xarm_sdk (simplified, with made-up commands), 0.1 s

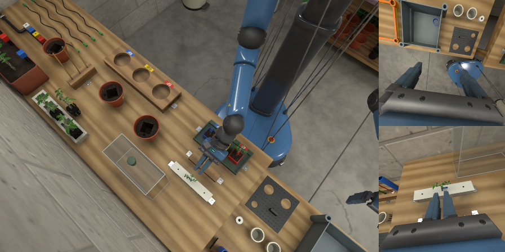R 615 -163 888, 74 -20 -64, -26 -97 0, 12. L 530 353 1033, 2 -1 -100, -27 -96 0, 94. Base. Camera 801 -111 1790, -34 -17 -93, -46 89 0
right.set_servo_cartesian([614.8, -163.0, 887.5, -179.7, -50.2, -15.4])
right.set_gripper_position(110)
left.set_servo_cartesian([530.0, 353.2, 1032.5, 179.7, -1.2, -15.6])
left.set_gripper_position(850)
base.move(0.0, 0.0, 0.0)

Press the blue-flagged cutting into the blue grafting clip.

right.set_servo_cartesian([614.3, -162.8, 887.0, -179.7, -50.1, -15.4])
left.set_servo_cartesian([530.0, 353.4, 1032.5, 179.7, -1.2, -15.6])
base.move(0.1, 0.0, 0.0)
